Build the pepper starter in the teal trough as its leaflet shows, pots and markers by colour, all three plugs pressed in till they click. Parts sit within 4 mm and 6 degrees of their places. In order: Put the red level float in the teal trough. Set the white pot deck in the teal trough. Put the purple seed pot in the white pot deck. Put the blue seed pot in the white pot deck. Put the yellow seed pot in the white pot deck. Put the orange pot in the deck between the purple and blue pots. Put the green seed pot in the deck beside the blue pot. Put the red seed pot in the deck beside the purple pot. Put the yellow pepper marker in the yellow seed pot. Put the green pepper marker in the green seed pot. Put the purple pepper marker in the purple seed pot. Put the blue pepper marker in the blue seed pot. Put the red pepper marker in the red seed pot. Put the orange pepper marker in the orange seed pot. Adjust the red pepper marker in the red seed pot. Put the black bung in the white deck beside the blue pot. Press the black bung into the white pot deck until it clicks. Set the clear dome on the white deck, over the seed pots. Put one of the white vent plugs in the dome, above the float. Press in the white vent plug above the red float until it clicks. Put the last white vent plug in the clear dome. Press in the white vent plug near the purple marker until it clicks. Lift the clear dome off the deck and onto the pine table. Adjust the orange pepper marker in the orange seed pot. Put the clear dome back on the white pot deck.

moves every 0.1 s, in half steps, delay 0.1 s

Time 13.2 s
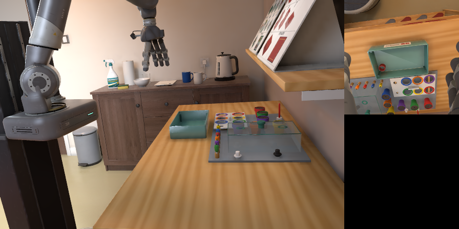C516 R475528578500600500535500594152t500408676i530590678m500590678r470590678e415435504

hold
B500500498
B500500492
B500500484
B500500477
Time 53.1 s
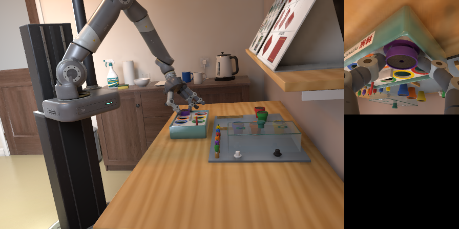C516 R506588590529587459579503561046t500464676i530610668m500534678r470610669e446452570

hold
R500500497
hold
hold
hold
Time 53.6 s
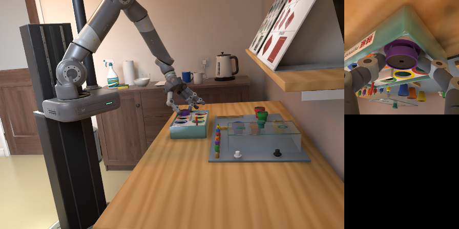C516 R506588589528587459579503561046t500464676i530610668m500534678r470610669e446452570

Rt500501500m500497499r500503498
Rt500501500m500499500r500501500
Rt500498500m500502500
Rt500497500m500503500
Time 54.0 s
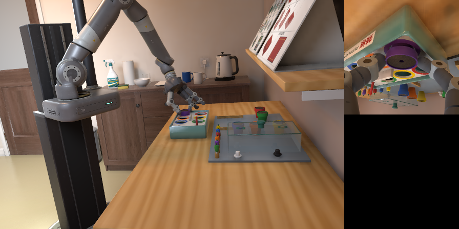C516 R506588589528587459579503561047t500464676i530610668m500534678r470611668e446452570

Rt500496500m500503500r500498501
Ri500502499m500503500r500500501
Ri500508494r500508494
Rt500499500i500510492r500511491
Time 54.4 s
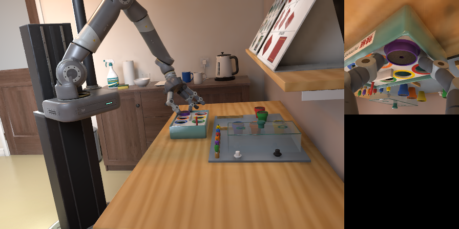C516 R506588589528587459579503561053t500460676i530611668m500537678r470610669e446452570

Ri500509493r500510492
Ri500506495r500509492
Rr500505496
Rr500504496
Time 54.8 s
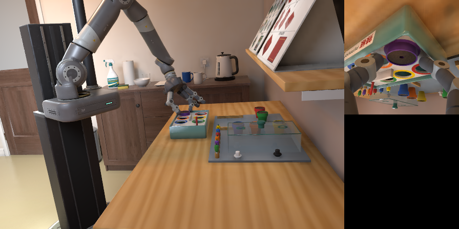C516 R506588589528587459579503561055t500460676i530622660m500538678r470619662e446452570

hold
R500492500
R500480500r500505496
R504472495500502500500t500496500m500504500r500505496
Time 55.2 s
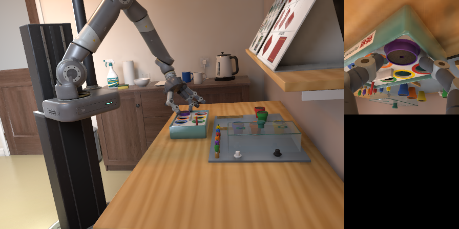C516 R506588589528587459579503561055t500460676i530619662m500538678r470617663e446451569

R510472487i500505496
R526478469503504502500t500497500m500503500r500504496
R545488448505506504500
R561496433506508505500i500504496r500503497
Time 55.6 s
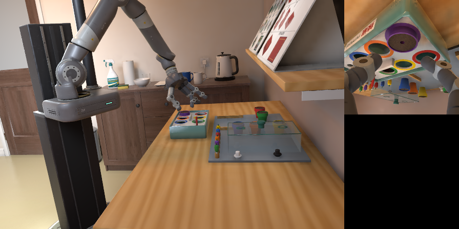C516 R509582586527587459580503560061t500457676i530621661m500541678r470622659e444449566

R567500425510510507500r500505496
R571498421512510507500i500503497
R572498419512512507500r500503497
R571500421512512507500i500503497
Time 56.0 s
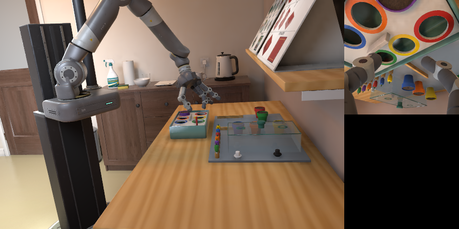C516 R523581570520591464584503554061t500457676i530621660m500541678r470624658e449450556

R571500421512512507500
R570498418514512505500
R572498419514512505500i500503497
R571498421514512505500
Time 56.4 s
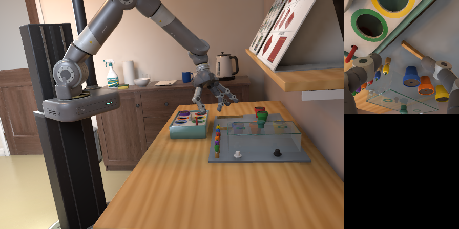C516 R539581552511595471589503546061t500457676i530620661m500541678r470624657e457456544

R570500422512510504500i500503497
R564502426510510503500i500503497
R557508435509508502500i500503497
R545512451506504502500i500507494
